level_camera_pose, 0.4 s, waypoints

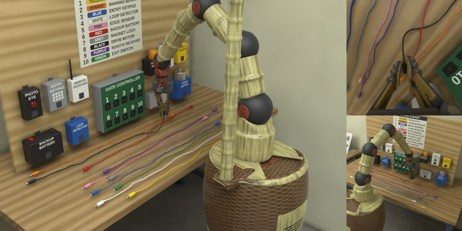R -46 887 1899, 3 99 16, -99 0 15, 12. Base. Camera 1733, 0 43 90, 100 0 0
R489722725503599516401500515012 B500500500

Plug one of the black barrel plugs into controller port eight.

R474719714496599516405501470000
